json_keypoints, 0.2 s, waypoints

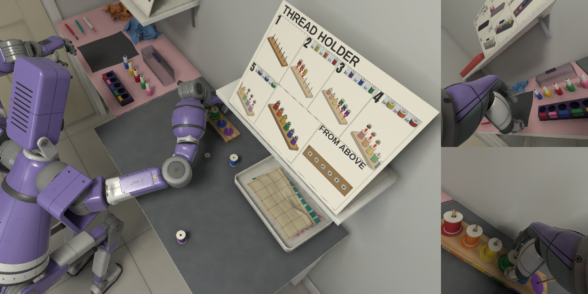R 717 -314 53, 2 -1 -100, 93 -38 3, 43, tips 15 18 125, 21 76 126, 4 76 125, -13 76 122. L 519 245 202, 34 3 -94, -94 -8 -34, 40, tips 15 -19 124, 21 -74 126, 4 -74 125, -13 -74 122. Base. Camera -9 -814 1081, 47 31 -83, 55 -84 0
{"right": {"points": [714.2, -313.4, 172.7, 688.1, -302.6, 51.9, 746.1, -326.2, 53.6], "thumb": [14.9, 18.0, 124.5], "index": [21.4, 75.6, 125.6], "middle": [3.7, 75.6, 125.1], "ring": [-12.8, 75.8, 122.1]}, "left": {"points": [478.3, 241.3, 314.4, 491.3, 242.6, 191.4, 547.4, 247.6, 212.1], "thumb": [14.7, -19.2, 124.2], "index": [21.2, -74.1, 125.5], "middle": [4.2, -74.2, 125.1], "ring": [-12.6, -74.4, 122.0]}, "base": [0.0, 0.0, 0.000]}

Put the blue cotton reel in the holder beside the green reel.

{"right": {"points": [714.2, -313.4, 178.7, 687.4, -302.3, 57.9, 746.9, -326.5, 59.6], "thumb": [14.9, 17.0, 124.5], "index": [21.4, 75.5, 125.6], "middle": [3.7, 75.5, 125.0], "ring": [-12.8, 76.9, 122.1]}, "left": {"points": [478.2, 241.4, 314.5, 491.4, 242.6, 191.5, 547.3, 247.7, 212.0], "thumb": [14.8, -19.6, 124.2], "index": [21.1, -73.4, 125.5], "middle": [4.2, -73.5, 125.0], "ring": [-12.6, -74.1, 122.0]}, "base": [-0.1, -0.1, 0.000]}
